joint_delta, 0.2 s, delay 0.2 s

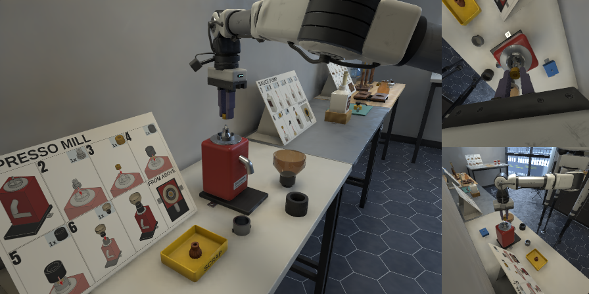R joints -26 106 96 72 73 89 -108, 845 -110 258, 0 1 -100, 89 -46 -1, 20. Torso joints 645. Camera 524 583 471, 41 -83 -38, -90 -44 -1

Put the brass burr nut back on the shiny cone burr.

R501493505500505493499480
